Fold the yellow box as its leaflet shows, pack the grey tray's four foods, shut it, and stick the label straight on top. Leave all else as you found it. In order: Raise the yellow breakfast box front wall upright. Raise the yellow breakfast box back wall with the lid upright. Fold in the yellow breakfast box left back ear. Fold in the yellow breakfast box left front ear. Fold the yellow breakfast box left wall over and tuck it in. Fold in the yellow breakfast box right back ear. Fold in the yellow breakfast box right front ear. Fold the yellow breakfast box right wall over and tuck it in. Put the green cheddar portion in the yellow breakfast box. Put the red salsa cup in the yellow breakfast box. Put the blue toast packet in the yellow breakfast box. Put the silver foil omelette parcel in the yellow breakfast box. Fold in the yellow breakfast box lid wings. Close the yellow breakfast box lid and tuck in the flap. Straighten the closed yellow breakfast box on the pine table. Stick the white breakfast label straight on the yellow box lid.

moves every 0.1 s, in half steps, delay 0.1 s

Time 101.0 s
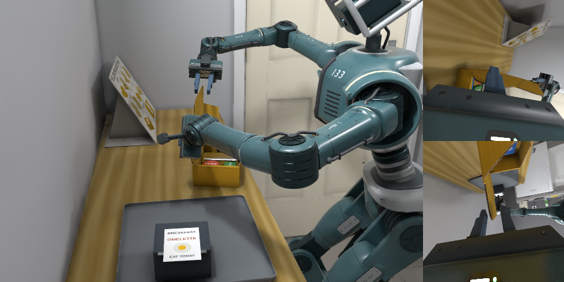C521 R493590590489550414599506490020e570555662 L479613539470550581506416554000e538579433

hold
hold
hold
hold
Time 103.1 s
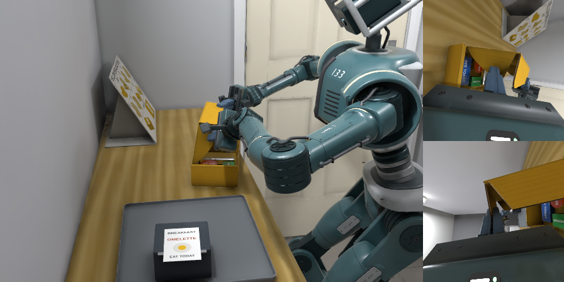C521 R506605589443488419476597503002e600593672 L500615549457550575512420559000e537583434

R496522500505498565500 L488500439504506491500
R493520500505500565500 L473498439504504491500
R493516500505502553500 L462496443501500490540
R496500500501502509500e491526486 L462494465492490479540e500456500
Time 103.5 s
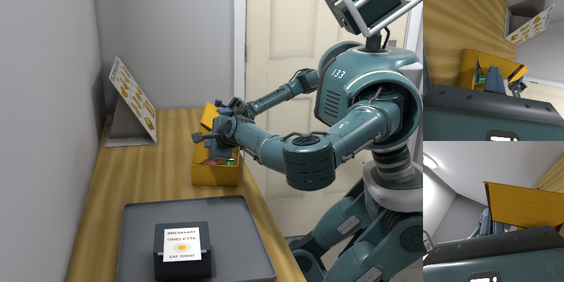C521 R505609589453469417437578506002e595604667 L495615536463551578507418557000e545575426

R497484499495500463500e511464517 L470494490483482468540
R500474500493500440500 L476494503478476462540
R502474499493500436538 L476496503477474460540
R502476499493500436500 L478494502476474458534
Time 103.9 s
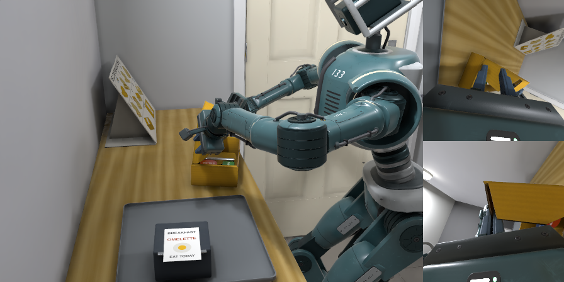C521 R505605589444484418468595503006e598595671 L489614535468570564478429566035e538567432

R497476499494500438500 L479492504477476460500
R494478501493498440500 L481494503479478463500
R491480501494498445536 L482494502480478468500
R495478510495500447500 L482494502479478466500
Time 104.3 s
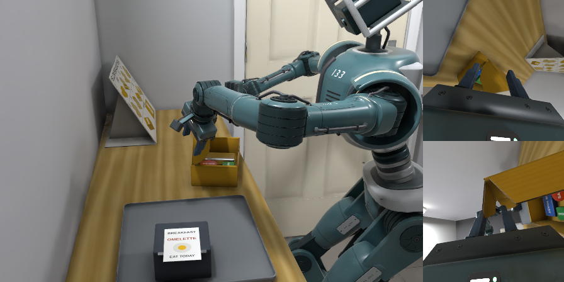C521 R504601589443505418510599499042e598583674 L485612535480586547449449570060e531561443

R503472524494500449500 L482492502478478464500
R521468548496500455500 L481490503478476462500
R540468574497500464500 L482490504478476462500
R540474572497500476500 L486492504482480471500
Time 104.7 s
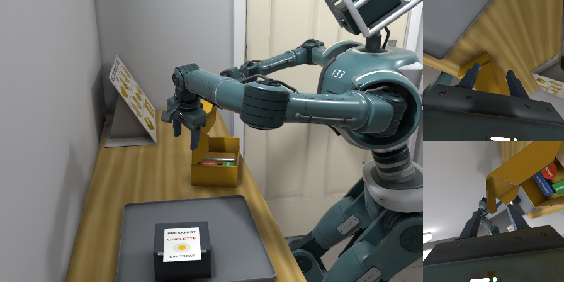C521 R507594599446521418540591496060e605574675 L481610536499595531428477565060e525557457

R522488538 L494496501491490486500
R505496508
hold
hold
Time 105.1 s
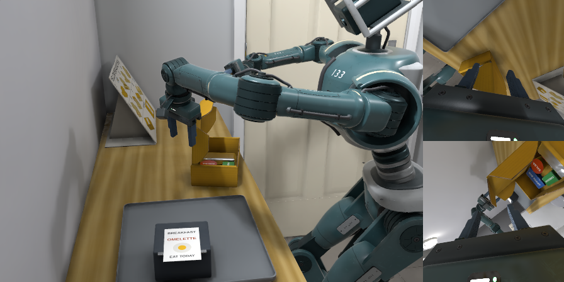C521 R510593604447522418545589496060e610573675 L480610536503596528424485563060e523557461

L501500502
R497500499503500498500 L501500502
R487508501518498484500 L506500513e500492507
R473516505536498470500 L512500526499498503500
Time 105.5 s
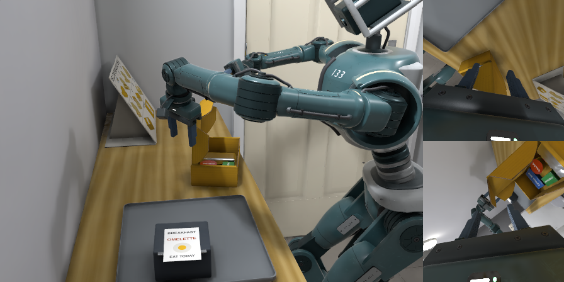C521 R509593604449529419548587500060e608573675 L481610537503596528424484563060e523556461

R463520512548498460500e424466491 L510500524
R458522517552500455500 L505502511
R460522518556500453500
R460522518557500452500
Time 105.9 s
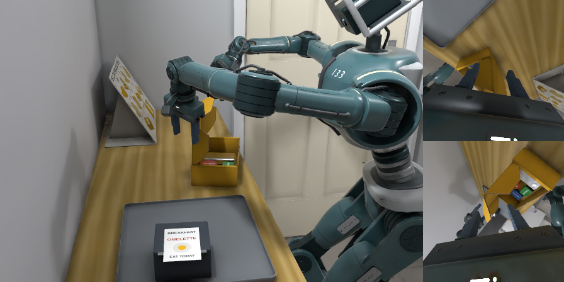C521 R501597607465569436572563530060e589564672 L482610540502596527423484562060e523555463

R462522519557500452500
R465522520556498453500
R459538514545498462500
R447562505525500475500
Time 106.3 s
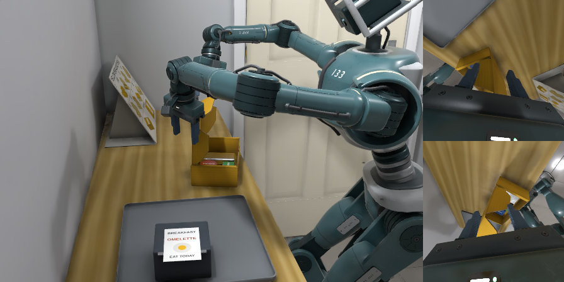C521 R493603611492595469585523547060e566554659 L482610540502596527423484562060e523555463

R468562490508500490500 L513502509501500502500
R506536472504500502500 L534502524500500504500
R532510461501500506500e516492511 L544502532500500504500
R533502458499500506500e514488508 L538502535500500504500
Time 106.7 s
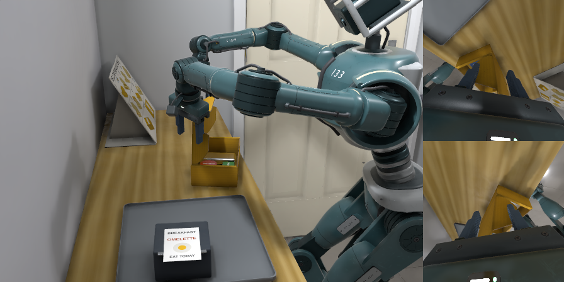C521 R492611606495596473586518548060e561555656 L488610544499596528424482562060e523554463

R521502458 L528504534
R517504456499500503500 L524504539501500502500
R523510465500500507500 L528508530501500506500
R533520481501500516500 L535518514502500515500
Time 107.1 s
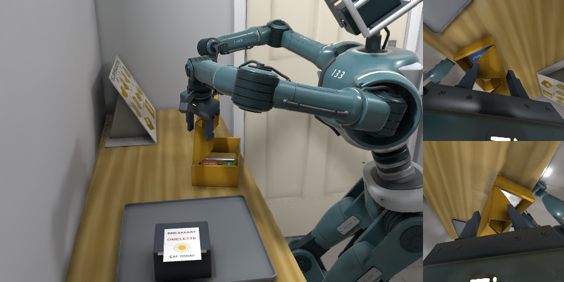C521 R496612598491596473585521548060e562553656 L493611551496596528424479562060e523553467

R539528494502500522500 L539528499502500522500
R538534497502500525500 L540536496502500525500e509486480
R533538500502500525500 L536540494503500524497e508486486
R530542502502500525500 L532546491502500522509
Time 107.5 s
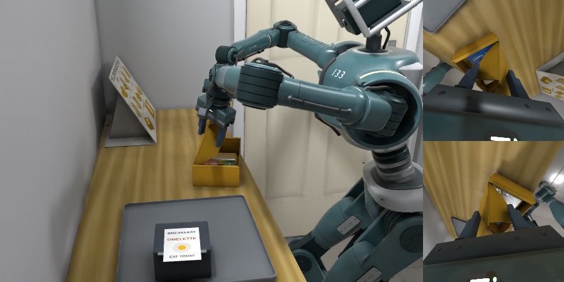C521 R504619597475593475580535549060e571556663 L501618551479593530429465561060e525550463

R525532517501500521500 L526542488501500521500
R522516538501500513500 L516536488501500516500
R517480546494510499500 L508532486500500514500
R515438538483524485500 L505534485500500514500
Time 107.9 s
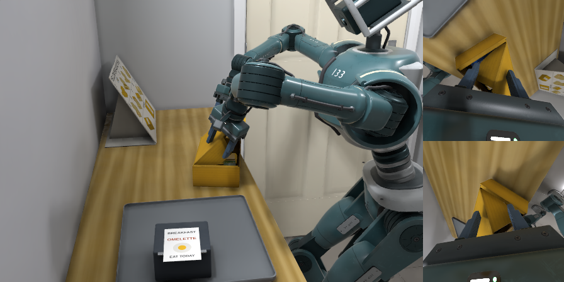C521 R509622603466590475578543546060e581560669 L505624549466589532435454560060e525551461

R515418512475534475500 L503526486499500510500
R519426478473538472500
R526456439476536473500e479472485
R530486405480534475500e459468476 L498506497
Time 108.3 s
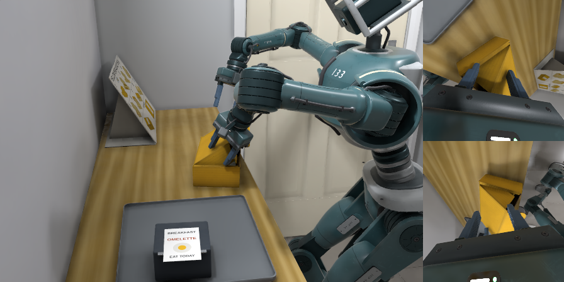C521 R513607600474590466593533517060e583556669 L505627548462587532438450560060e525552460

R533506387481532477500e448470469
R534510384481532477500
R525508416487524482500 L498504497
R511504460492510491500
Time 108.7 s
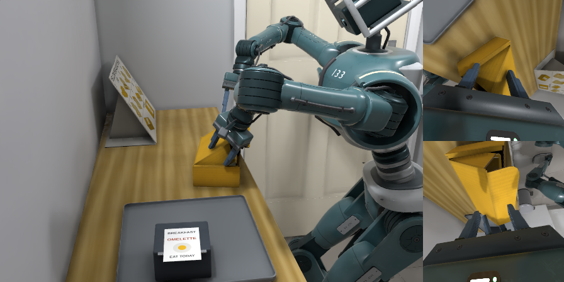C521 R519608578480590460598518493060e572550662 L505627548462587532437450560060e525553460

R501500490496502498500
hold
R501500502
R506518501
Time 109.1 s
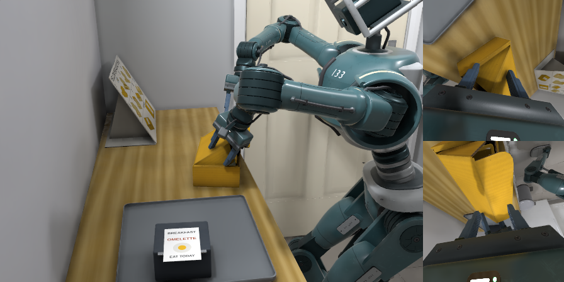C521 R520608577481589459598517492060e572550662 L505627548462587532437451560060e525553460

R512546500500498504500
R510558501501498513500
R506552501503498527500 L499504498497500499460
R500532500502500525500 L497494483499496494460
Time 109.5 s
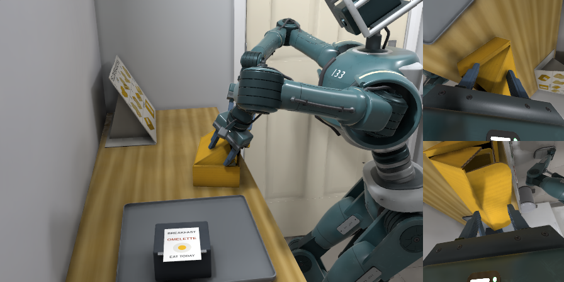C521 R521618577473587460596527493060e573554663 L505627548462587532437451561059e525553460

R500514500501500513500 L492478460501490483460
L467462455507480470460
L434454470514470458460
R500500500 L418468504520464449500
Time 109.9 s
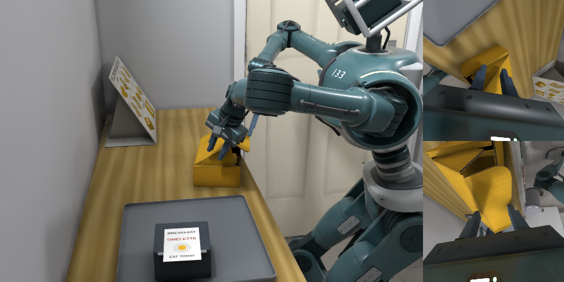C521 R522620577467586460594533493060e573555664 L499621540476592532421462549022e528552452

L416492536525460449500
L425518568529460451500
L434536591530460453500e463564580
L458558602524466456500e467568594
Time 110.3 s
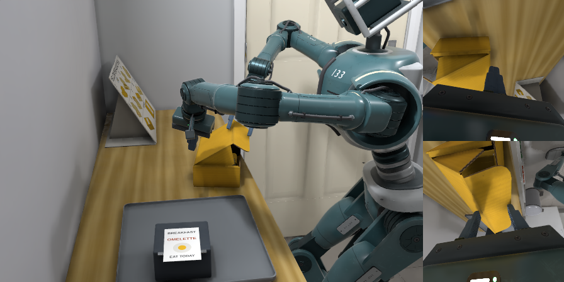C521 R522620577467586460594533493060e573555664 L483623552498589546402488518000e522563463

L488576605513476461500
L518578593506488468500
L537568574501496476500
R497506499501500509500 L534542543499498487500
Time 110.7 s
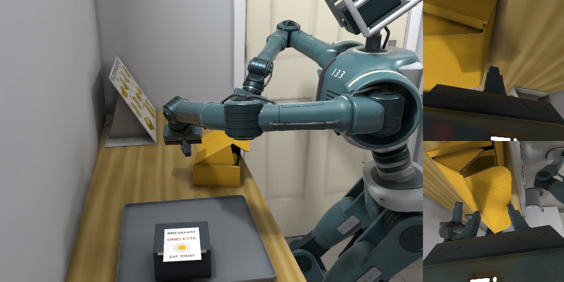C521 R521620577468586460594533493060e573555664 L484637571514584552401512507000e518576482

R493512500501500521500 L519520519
R488516500501500528500
R482518502502500525496e501538509
R473520503501500516500e496544505
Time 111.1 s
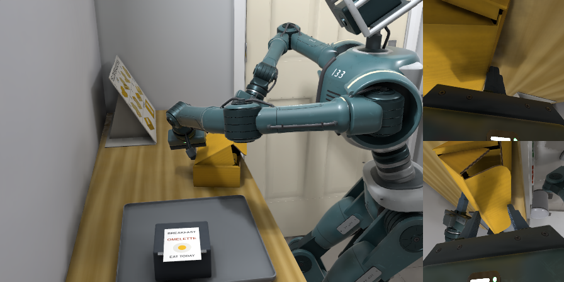C521 R519623577454580461588548494057e574560665 L486640573515584552401514506000e518577484

R467520504500500507492e491540501
R461518506500500488500e480516491
R458514505499502468500
R471510502498500471500
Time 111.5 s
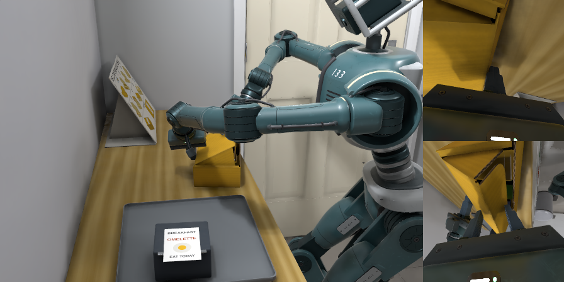C521 R513627578460583460591540494049e570564664 L486640573515584552401514506000e518578484

R490508499499500491500
R506510499500500504500
R511512498500500500521
R522510498499500479500
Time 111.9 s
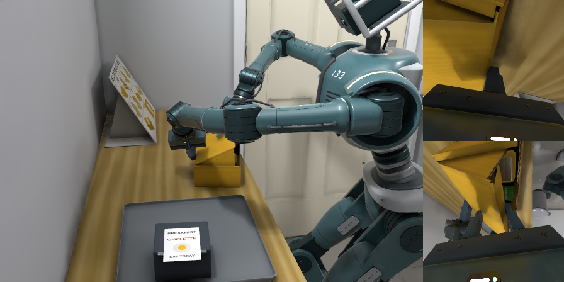C521 R512628577463584460593537494051e569564663 L486640573515584552401514507000e518577484

R540510496496500453500e485486488
R538514497496500441500
R525524498495500439500
R512530497497498450500
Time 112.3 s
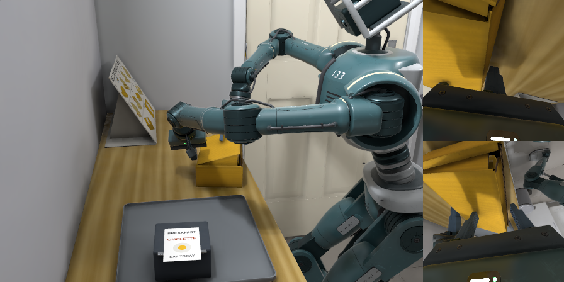C521 R519631577494591458600503493070e565563660 L486640573515584552401514507000e518578484

R503528498497498464500
R501518497497500481500
R502512499
hold
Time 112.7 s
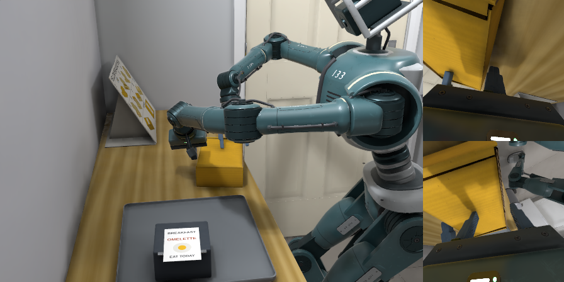C521 R519633577508590457599488493070e561565658 L486640573515584552401514507000e518578484

L498502501
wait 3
L497502502
hold
hold
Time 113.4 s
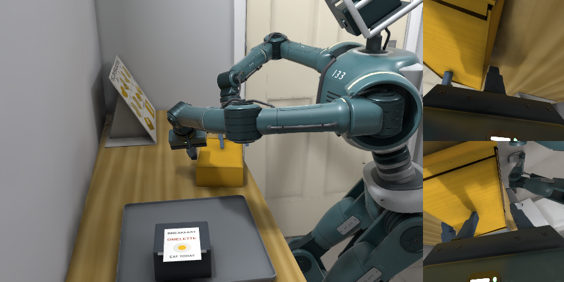C521 R519633577507590457599489493070e561565658 L486640573515584552401514507000e518578484

hold
R499480522501500502460 L495456477
R493450545501500506460 L499416453
R472446565500498512460 L530416434497500507500e510430414
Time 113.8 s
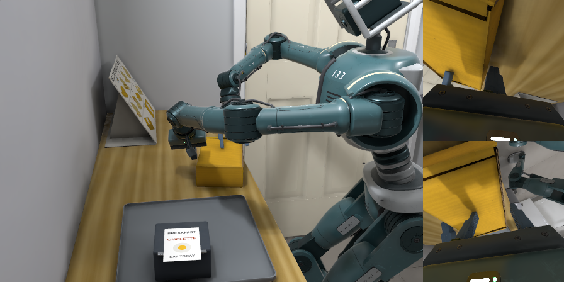C521 R518631580506590457599490493063e565564660 L485634570515584552401514506000e518573479

R451470573500498514460 L566450425494500513500
R428492566500500512460 L586482427493500516500
R415500549501500509460 L598496434493500516500
R404500527 L609500448489502512500
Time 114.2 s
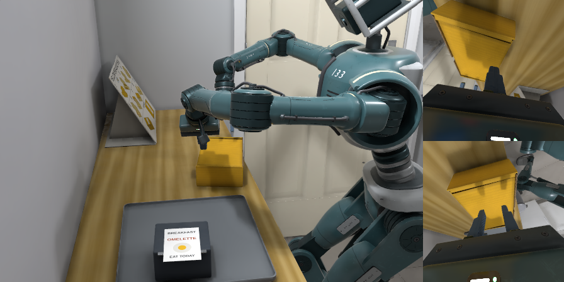C521 R507625594498590457600499493027e567564662 L499625556506587549400504506000e523560459

R400504513 L620502465485502507500
R401512503 L623504482482500502500e511446507
R413522500 L618510492481500500500e504448528
R450540499 L586534498486500500500e494476539
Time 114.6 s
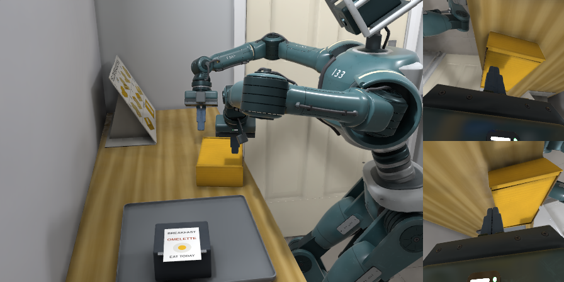C521 R487627597498590457600500494000e554567651 L524625549502592539400500506000e526549458

R485558498 L547562499e486510535
R504566500 L512578500497500499500
R512564500 L488576500
R514542508 L457548496
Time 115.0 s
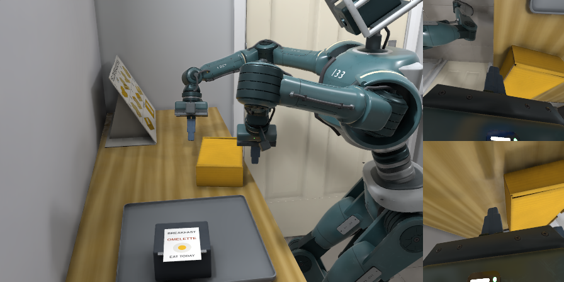C521 R483638596497591458600500494000e552572650 L533638549502594534400500506000e523554464

R514516515 L433518490500496500500
R519500523 L423500482502492499500
R527500528 L421498479503490501500
R535500523 L419500480503488501500e505508478
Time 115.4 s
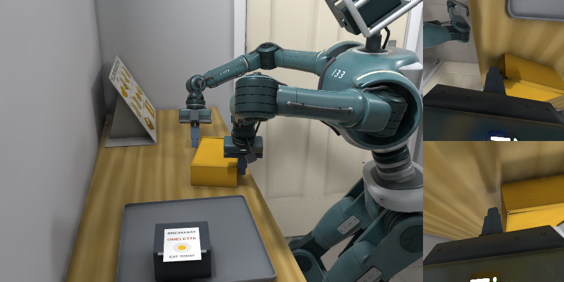C521 R487642600497591458600500494000e556573654 L519641547501594535400500502000e524558459

R543500513 L419502480503488501500
R549502502 L417502484503484501500
R548502498 L419500487506482501500
R549502495 L415500497506480501500
